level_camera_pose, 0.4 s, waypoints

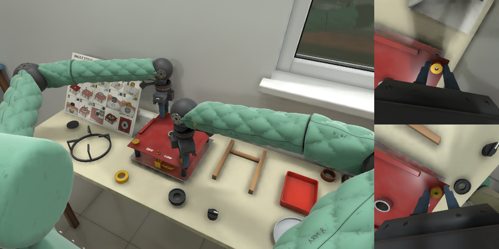R -1 629 578, 0 100 0, 25 0 -97, 36. L -91 630 862, 0 100 0, 32 0 95, 33. Base. Camera 731, 1 63 78, 100 -2 0
R500657394500600500525500403036 L477657465500600500532500595033 B500500500

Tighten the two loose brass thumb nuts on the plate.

R500657395500600500587500450036 L477658465500600500458500591042 B500500501
